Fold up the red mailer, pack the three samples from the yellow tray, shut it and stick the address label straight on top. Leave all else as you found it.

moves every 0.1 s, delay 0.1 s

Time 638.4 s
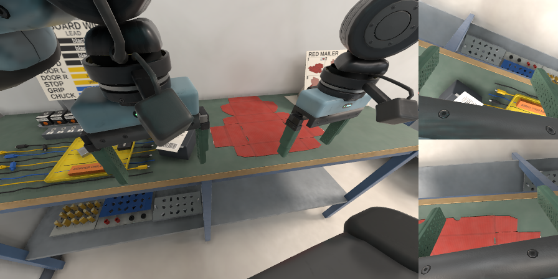C542 R553560308500600500405500469110e619495271 L481551286500600500405500468110e409509262 E481542

hold
R500498500 L500498500e500502502
R500492500e500492498 L500492500e501505505
R500485500e500484497 L501485500501500500500e502502506
R500479499501500500500e499478496 L500479499e503496505
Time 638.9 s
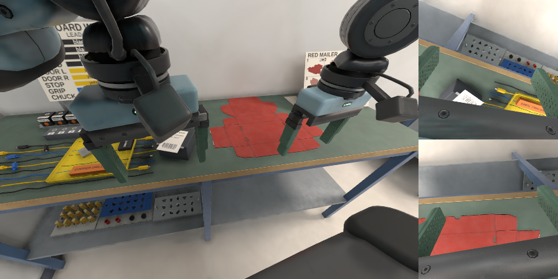C542 R552560309500600500405500469110e618495271 L481550287500600500405500468110e409512264 E481542

R500473499e499475494 L500473499e504490503
R500474500e499476495 L500474499e505487501
R500478500e499477496 L500478499e504486499
R500481500500500500500e499477496 L500481500501500500500e503486498
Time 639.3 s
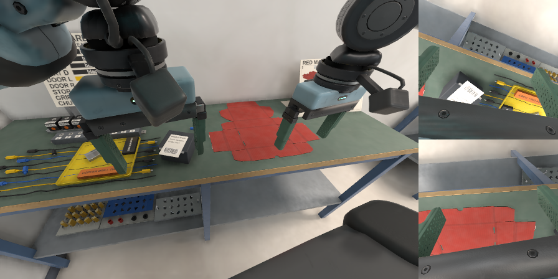C542 R551558312500600501405500469110e617495272 L480549290500600501405500468110e410518268 E481542

R500480500501500500500e499477496 L500481500e503485497
R500479499e499476496 L501479499e504483496
R500479499e499475496 L501479499e504482495
R500480500e498474496 L500480500e503482494
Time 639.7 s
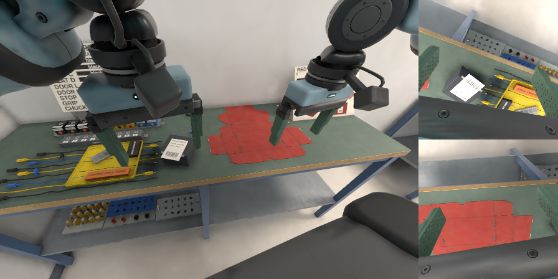C542 R550559316500600502405500469110e614495275 L478549294500600502405501468110e409522272 E481542

R500480500e497474495 L500481500500500501500e504482492
R500481500e497475495 L500481500e504482491
R500482500e497476495 L500482500e504484490
R500485500e495477496 L500484501e504486489
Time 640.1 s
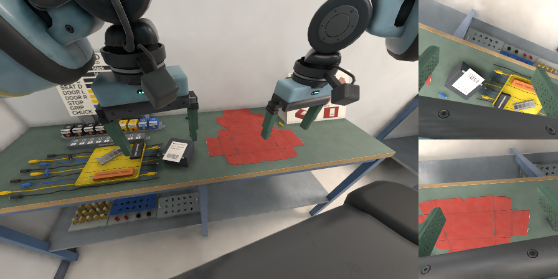C542 R547561324500600502405500469110e610495281 L476552302499600502405500468110e409524276 E481542

R500490501499500500500e494479498 L499490501499500499500e504489488
R499498502498500500500e494487502 L499498503498500499500e503497491
R499503502 L499503503e502504498
hold
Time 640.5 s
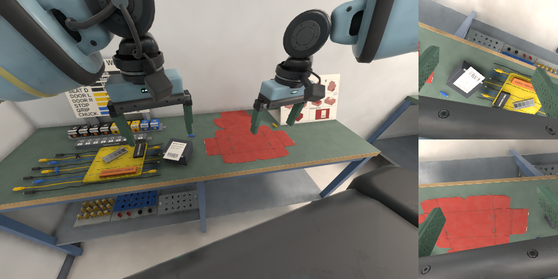C542 R544566334500600500405500469110e605494290 L472557312500600500405500468110e407528281 E481542

hold
hold
R500498499
B500499500
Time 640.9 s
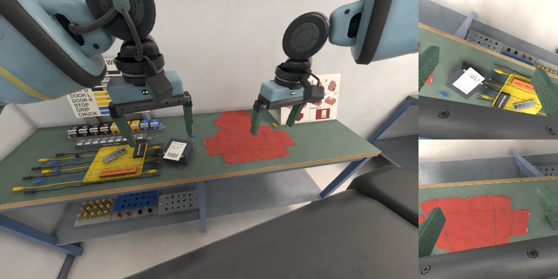C542 R544566333500600500405500469110e605494290 L472557311500600500405500468110e408529281 E481542

B501497499
B503493498
B504489497
B505485496
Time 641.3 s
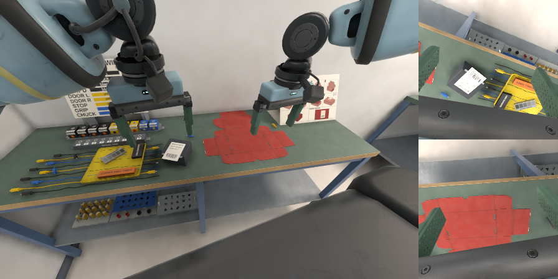C542 R544566333500600500405500469110e605494289 L473557311500600500405500468110e408529280 E481542

B506482496
B507479495
B508476494
B509474493
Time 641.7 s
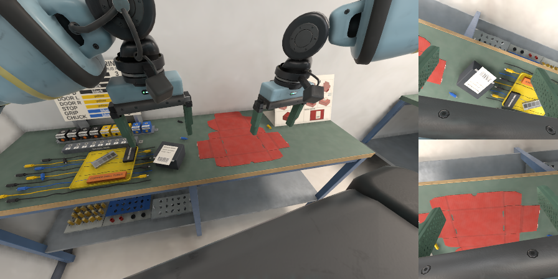C542 R544566333500600500405500469110e604494289 L472556311500600500405500468110e407529279 E481542

B510471492
B511469492
B512466491
B512465491
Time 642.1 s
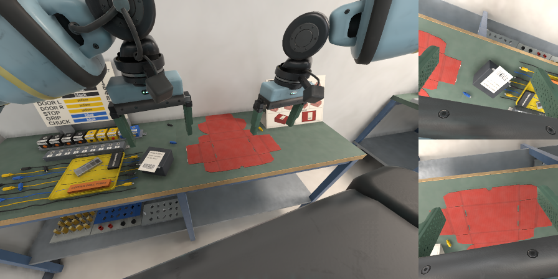C542 R544566333500600500405500469110e603494289 L472556311500600500405500468110e406529279 E481542

B512463491
B513463490
B513462490
B513462490
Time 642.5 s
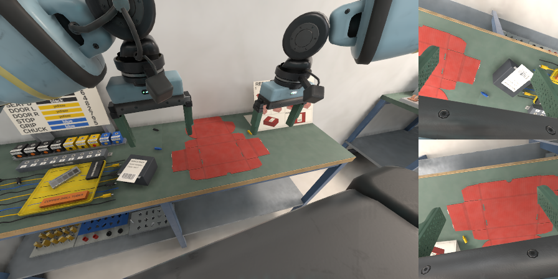C542 R544566333500600500405500469110e603494289 L472556311500600500405500468110e406529279 E481542

B513461490
B513462490
B513463491
B512464491
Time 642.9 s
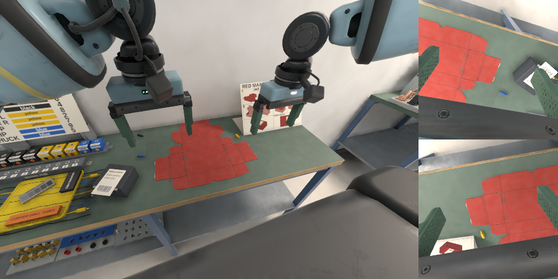C542 R544566333500600500405500469110e603494288 L472556311500600500405500468110e406529279 E481542

B512466491
B511468491
B510470492
B510472493
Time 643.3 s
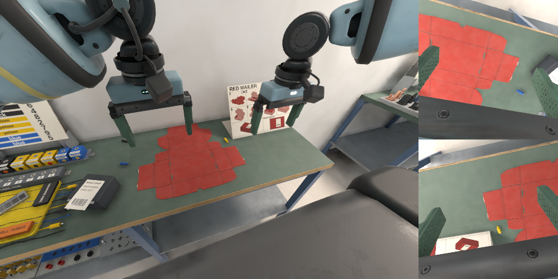C542 R544566333500600500405500469110e603494288 L472556311500600500405500468110e406529279 E481542

B509474494
B508477494
B507481495
B506484496
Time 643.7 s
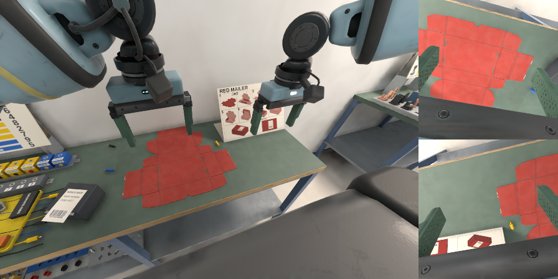C542 R544566333500600500405500469110e604494289 L472556311500600500405500468110e406529279 E481542

B504487497
B503491497
B502495498
hold
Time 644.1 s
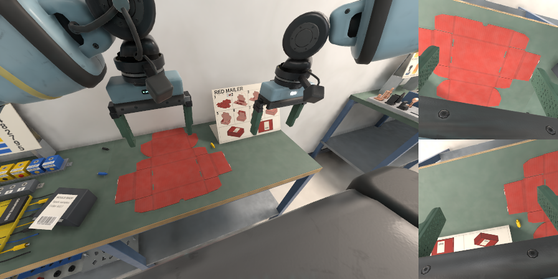C542 R544566333500600500405500469110e604494289 L472556311500600500405500468110e407529280 E481542

hold
hold
hold
hold
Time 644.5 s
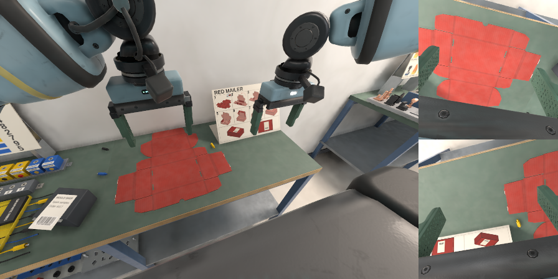C542 R544566333500600500405500469110e605494289 L472556311500600500405500468110e408529281 E481542

E503501
E520503
E546508
E565511
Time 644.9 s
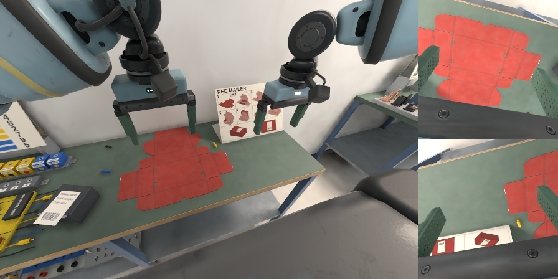C543 R549566331500600500404500473110e607494285 L476556312500600500404500472110e410528284 E484542

E564511
E543507
hold
hold
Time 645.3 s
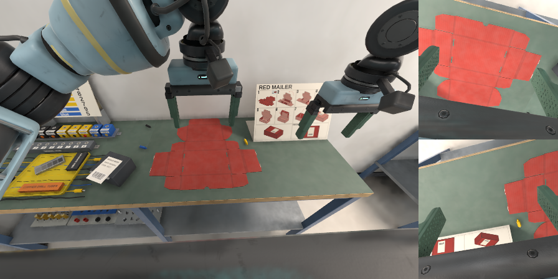C545 R572565317500600500400500497110e618493257 L497555316500600500400500496110e426528305 E498545

hold
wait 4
R502500500
R507500499501501500500
R514499497501503499500
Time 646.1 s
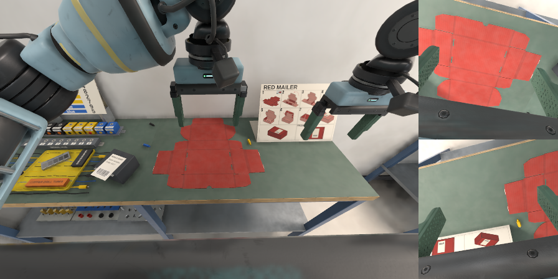C545 R573565316500600500400500499110e618493255 L498555316500600500400500497110e427528306 E499545

R520499495501505499500
R525500494501506499500
R529502493502506499500
R532504490502507500500
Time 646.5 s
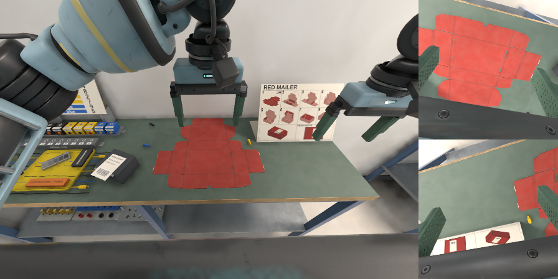C545 R582565314501600502400501505110e623496250 L498555316500600500400500497110e427528306 E499545

R532507488501507500500
R531510487501507500500e523527477
R529514486501507501500e523533479
R525518486501506501500e522538481
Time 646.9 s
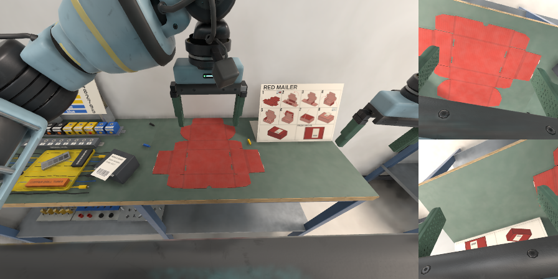C545 R595568309501600504401500516110e633505240 L498555316500600500400500497110e427528306 E499545

R519521488501504501500e519540485
R512525490500503502500e517544490
R505526493500502502500e514546496
R498526496500499502500e511545500
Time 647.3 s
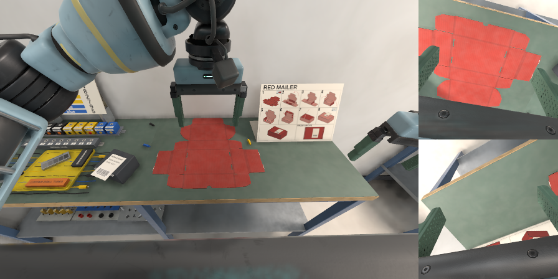C545 R604577303498600506403497522110e642524233 L498555316500600500400500497110e427528306 E499545

R492525499500498501500e507545508
R486523503501496500500e504544514
R481520506502495500500e501542517
R478517508502494500500e497537522
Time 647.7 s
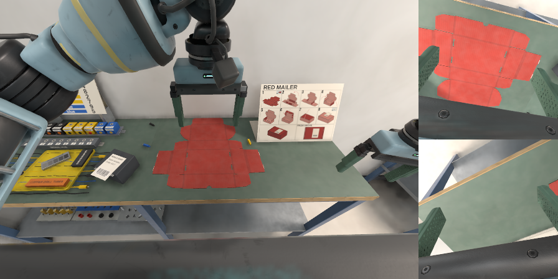C545 R601588303496600506402495519110e645543236 L498555316500600500400500497110e427528306 E499545

R475514509503493499500e495532524
R473509511504492498500e492528528
R474509510503493498500e491524528
R477503510504494498500e491516524
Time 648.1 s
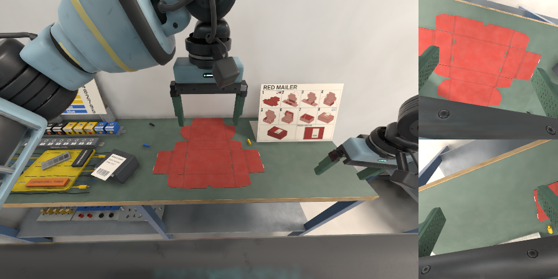C545 R590595307497599510400496509110e643558246 L498555316500600500400500497110e427528306 E499545

R480502508504494498500e491513521
R483501507503495498500e492510518
R486500506503496499500e493506515
R490499504502497499500e495503510
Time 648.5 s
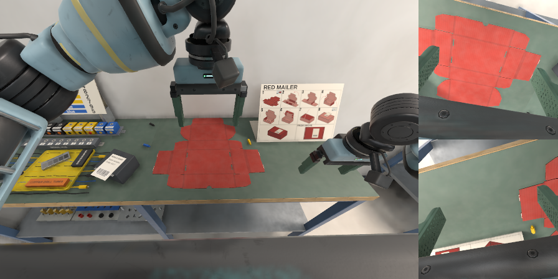C545 R581596311499599515400499500110e639564256 L498555316500600500400500497110e427528306 E499545

R494500502501498499500
hold
hold
hold
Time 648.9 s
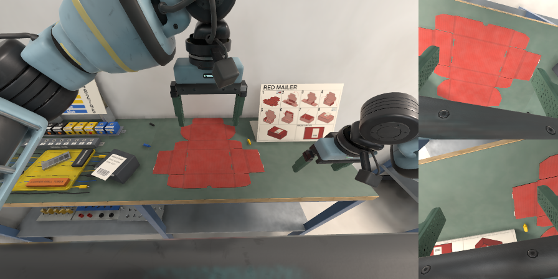C545 R578596312500598517400500497110e638566259 L498556316500600500400500497110e427528306 E499545

hold
R487506511500500500470 L495515502503500500470e489498499
R473513523e480517534 L491531505506500500500e479495496
R465517529e475515539 L487540508507500500500e477499496
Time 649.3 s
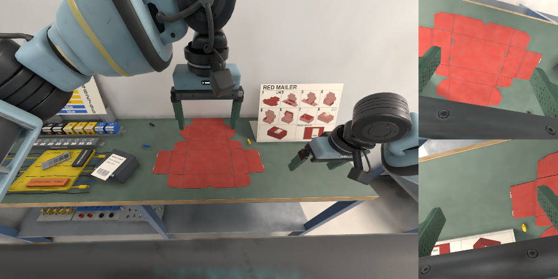C545 R574598316499599517400500497103e635567262 L497560317500600503400500497099e425527306 E499545

R464516531e472513537 L486539508509500500500
R464519531e471509535 L486543507509500500500
R465518531e471507532 L487542507508500500500
R464517531e468510530 L487542507508500500500
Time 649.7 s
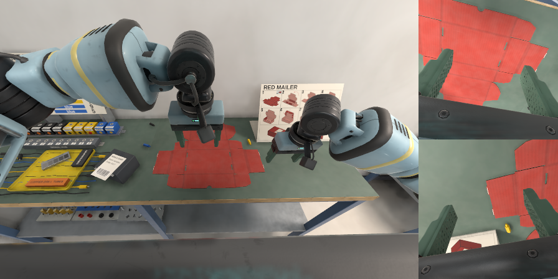C545 R559605329500599517400501497080e624573279 L491578320500599516400500497080e416530305 E499545

R463519531500500501500e465512527 L487543507509500500500
R464518532e465510525 L487542507509500500500
R464518531 L487541507508499500500
R464519531 L487543507508499500500
